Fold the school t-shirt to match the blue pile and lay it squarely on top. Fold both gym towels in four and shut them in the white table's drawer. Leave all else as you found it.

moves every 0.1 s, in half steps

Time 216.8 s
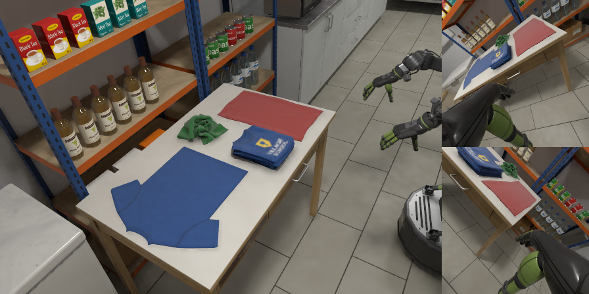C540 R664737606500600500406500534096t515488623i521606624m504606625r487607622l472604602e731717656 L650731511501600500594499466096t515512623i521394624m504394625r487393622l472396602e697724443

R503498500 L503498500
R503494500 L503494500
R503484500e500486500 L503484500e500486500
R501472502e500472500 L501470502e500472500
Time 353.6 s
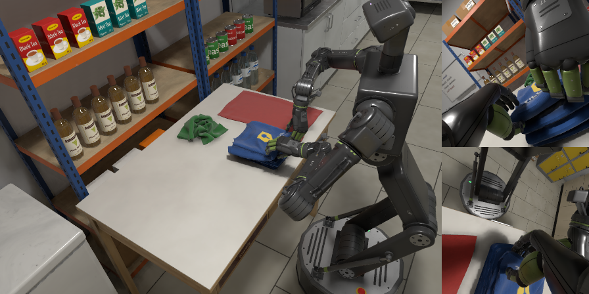C540 R550735549449581529535550420032t515523624i521571626m504570625r487571622l472573609e596685620 L531737521450580534568560458031t515476624i521430625m504431625r487430622l472428609e535707427

R511492492 L510496490
R514490492 L509494488
R517486492 L503492488499504498500
R517480492 L498490484498508497500
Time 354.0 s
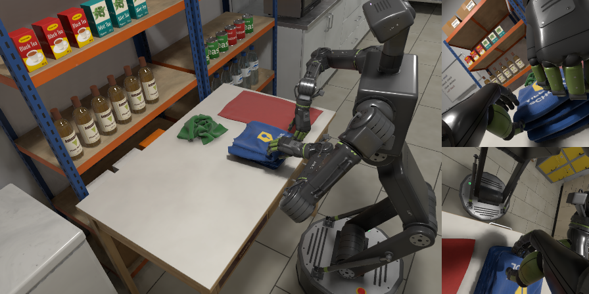C540 R553734548449581529535550420032t515523624i521571626m504570625r487571622l472573609e596685620 L532736519451580534568560457031t515476624i521430625m504431625r487430622l472428609e536706424

R520474493 L489486476495510496500
R522470496 L483484470495512496500
R523468500 L479482466495512496500
R521470504500502500500 L475480466494514495500
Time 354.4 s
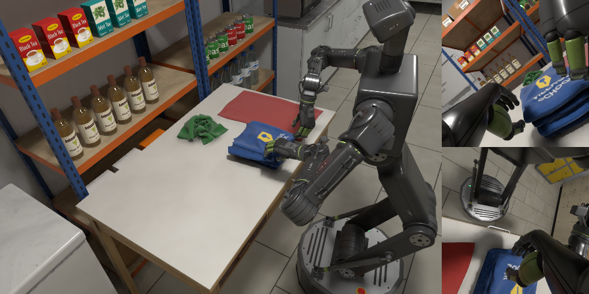C540 R557728547449581529535550420032t515523624i521571626m504570625r487571622l472573609e596682620 L529733513456583535566556450031t515476624i521430625m504431625r487430622l472428609e535696414

R516472508496506498500 L470480470490518493500e502422443
R511476512494514495500 L462482476488522491500e503416448
R509478516490522490500 L451482482487524490500
R509480518489526488500 L440482487487526490500
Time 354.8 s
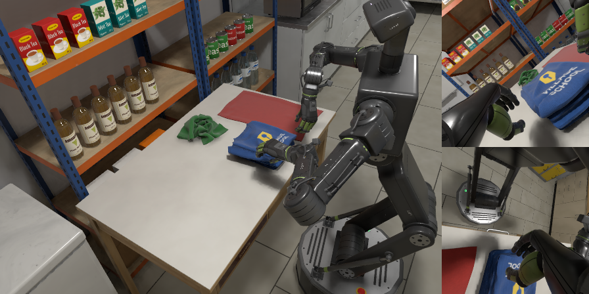C540 R560723549455584529529545415032t515523624i521571626m504570625r487571622l472573609e599680623 L520730508467588533560547435031t515476624i521430625m504431625r487430622l472428609e536680403

R511480522486528488500 L434478492487526490500
R511482524486528488500 L433478498486526488500
R510482527486528488500 L437478503488526487500
R510484530487528490500 L439478506489526488500e472438523
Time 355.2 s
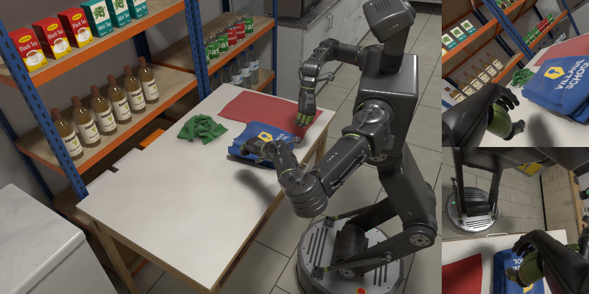C540 R562719554469591528514534407032t515523624i521571626m504570625r487571622l472573609e606678627 L506727507481594529550535421031t515476624i521430625m504431625r487430622l472428609e535667400

R511486532487528490500 L442478509488524491500
R509488528490522490500 L453480511489518496500
R507492522492514493500 L469484508493512498500
R504494515495510496500 L482490506494508499500e481450534
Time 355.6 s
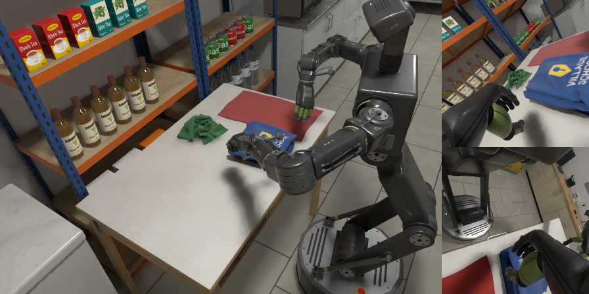C540 R564717560480595525500525403032t515523624i521571626m504570625r487571622l472573609e615676630 L496723509489596525539527412031t515476624i521430625m504431625r487430622l472428609e529653408

R504494512496508495500 L484492505496506498500e484450532
R506494511496508495500 L486492505496506498500e484448539
R504496512498508497500 L489494506495508496500e485444544
R502496513496510498500 L482492506494508499500e486448548
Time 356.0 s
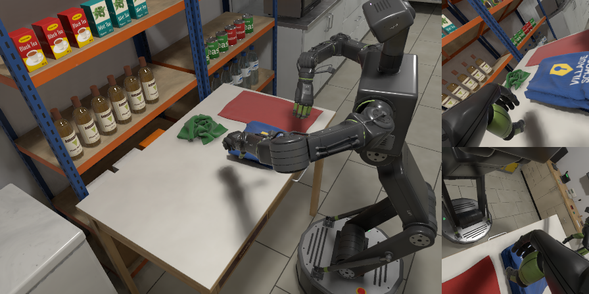C540 R564716562484596524495523403032t515523624i521571626m504570625r487571622l472573609e618675631 L493722509492597522535523409031t515476624i521430625m504431625r487430622l472428609e526642415

R503496518495512496500 L469488508493506500500e490490523
R504496525492514493500 L466488511492508499500e490538500
R505494526492514493500 L470488510492512496500e489550498
R503494520494512495500 L475488506496512498500
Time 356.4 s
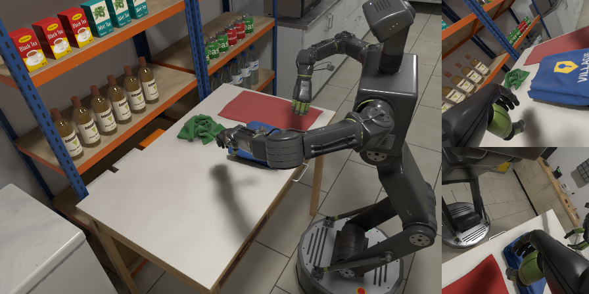C540 R565716567490598520486518403032t515523624i521571626m504570625r487571622l472573609e624674633 L485720512494598517529518406031t515476624i521430625m504431625r487430622l472428609e524645418

R503496510 L488492504499506498500
R502498503500502500500
hold
hold
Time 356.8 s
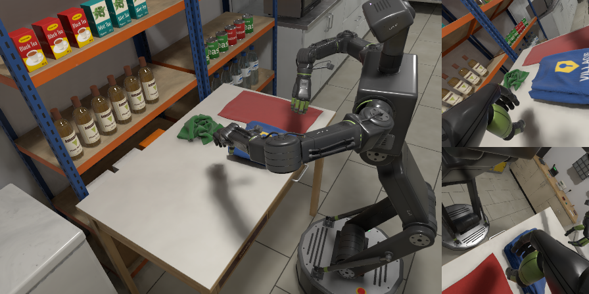C540 R565716569492598519483517403032t515523624i521571626m504570625r487571622l472573609e625673633 L484719512496599517527517405031t515476624i521430625m504431625r487430622l472428609e523648419

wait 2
L503500500
R502496499e496500501 L503508500e500510503
Re494506502 L503516500e498518501
Re493516500 L503522498e500526500
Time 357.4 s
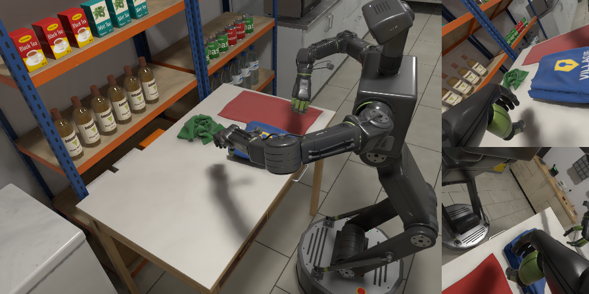C540 R565716569492598519483517403032t515523624i521571626m504570625r487571622l472573609e625674633 L484722512496599517527517405031t515476624i521430625m504431625r487430622l472428609e523650419

Re493520500 L502524499e500530500
Re490524500 L502532499e498538501
Re490524500 L502534499e498540501
Re488526501 L502538499e498542501
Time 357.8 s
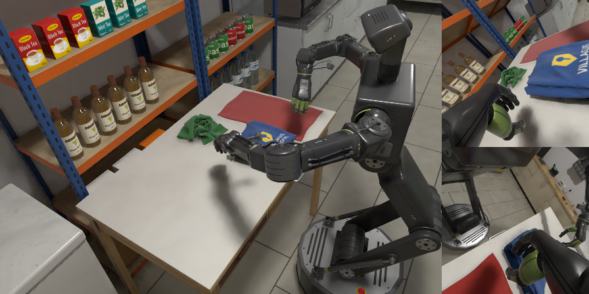C540 R565716569492598519483517403032t515523624i521571626m504570625r487571622l472573609e624679633 L484729512496599517527517405031t515476624i521430625m504431625r487430622l472428609e523657419

Re487526500 L503538500e498542501
Re487524500 L503538500e498540501
Re489522498 L502534499e498536501
Re489520498 L502530499e498532501
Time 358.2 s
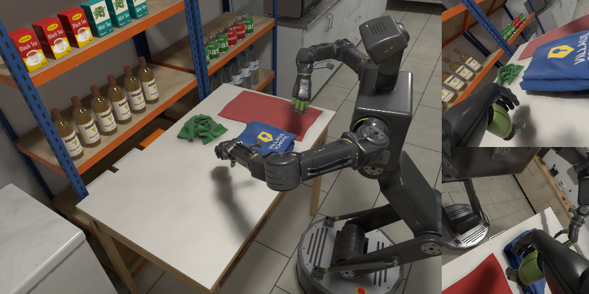C540 R565715569492598519484517403032t515523624i521571626m504570625r487571622l472573609e622684633 L484737512496599517527517405031t515476624i521430625m504431625r487430622l472428609e523665419

R502500499e492516499 L502524499e500528500
Re493514500 L503518500e500522500
L503510500
hold
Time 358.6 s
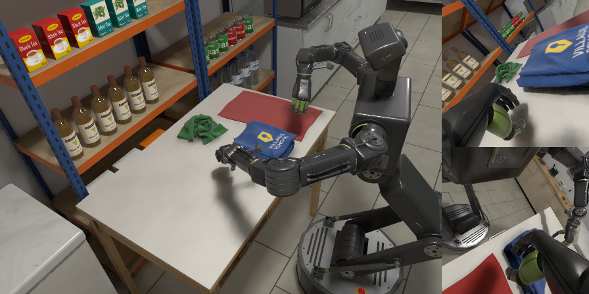C540 R565716569492598519483517403032t515523624i521571626m504570625r487571622l472573609e621687633 L484742512496599517527517405031t515476624i521430625m504431625r487430622l472428609e523670419

hold
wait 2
L502498499
Lt500496500i500504500m500505500r500505500l500505500
L500498500503504500500
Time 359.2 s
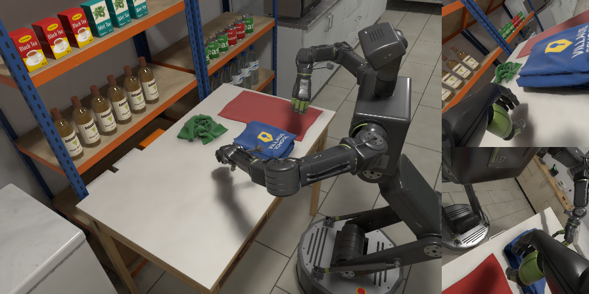C540 R565716569492598519483517403032t515523624i521571626m504570625r487571622l472573609e621687633 L484742512496599517527517405029t515476624i521431625m504432625r487431622l472429609e523670419

L498498501508510501500m500505500r500505500l500505500
L496500501513514500500t500497500i500504500m500505500r500505500l500505500
L496502501516516501500t500497500m500505500r500505500l500505500
L495502504518518501500i500504500m500505500r500505500l500505500
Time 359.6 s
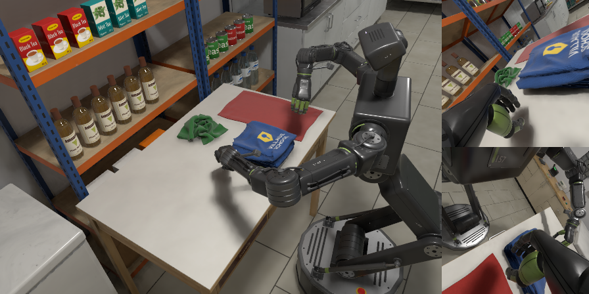C540 R565716569492598519483517403032t515523624i521571626m504570625r487571622l472573609e621687633 L483742513497597525517525405019t515471624i521436625m504439625r487438622l472436609e523679416

L495504506520520500500t500497500i500504500m500505500r500505500l500505500
L497506510522522499500t499497500i500504500m500505500r500505500l500505500
L497508512523522500500t499496500i500504500m500505500r500505500l500505500
L496510515524524502500t500496500i500504500m500505500r500505500l500505500e498566521
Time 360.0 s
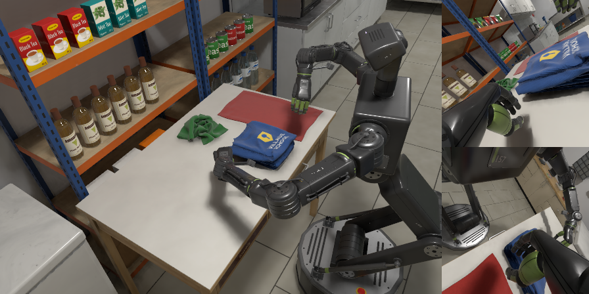C540 R565716569492598519483517403032t515523624i521571626m504570625r487571622l472573609e621687633 L482743516503592540503540408010t515468624i521441625m504445625r487444622l472442609e523692417

L498510517524524502500t500496500i500504500m500505500r500505500l500505500e497570530
L499512516523524500500t500496500i500504500e498566537
L499510518523524500500t500496500i500504500e498560547
L500512520523522500500t500496500i500504500e497556552
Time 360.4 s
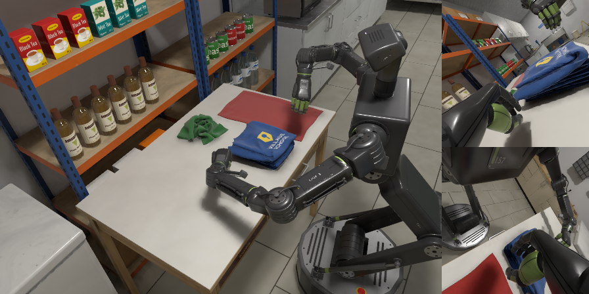C540 R565715569492598519483518403032t515523624i521571626m504570625r487571622l472573609e620687633 L481746520511583554487555418001t515463624i521445625m504449625r487449622l472447609e523706425

L501514522520520500500t500496500i500504500e498548557
L505516524519518498500t500496500e497544560
L506514525518516497500t500499500i500501500e499538561
L508514524514514495500t501491497i499505498m500503499e500530560
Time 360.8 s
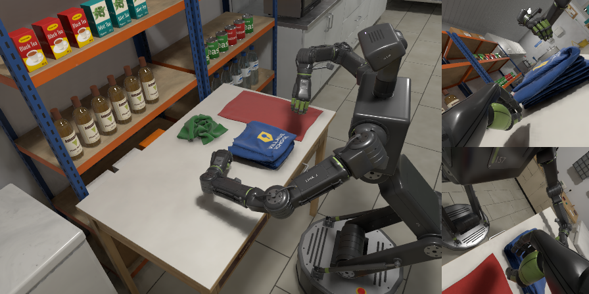C540 R565716569492598519483518403032t515523624i521571626m504570625r487571622l472573609e620687633 L482749525520574564477567430000t515460624i521448626m504449625r487449622l472447609e523715437

L508508521509510496500t502479491i499512495m501506497e500520550
L508504514t504469484i498518492m501509495
L507498510503502500500t503477489i498514494m501506497
L506494508t502488494i498509496m500503498
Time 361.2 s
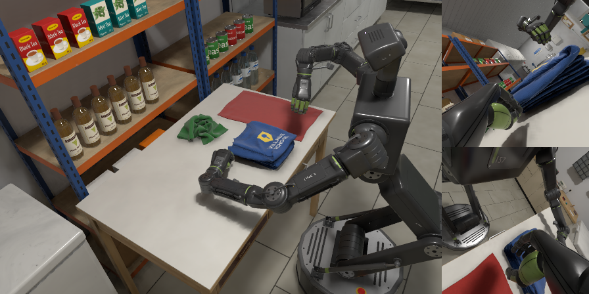C540 R565716569492598519484517403032t515523624i521571626m504570625r487571622l472573609e620687633 L484750529525571566475571434000t514454622i521448626m504451624r487449622l472447609e523718443

L507492510500500500500t501498498i500505498m500501499e505510506
L508490511t501503500i503502499m499499500e505512504
L510490513e505508504
L510486513i500501500e502506503
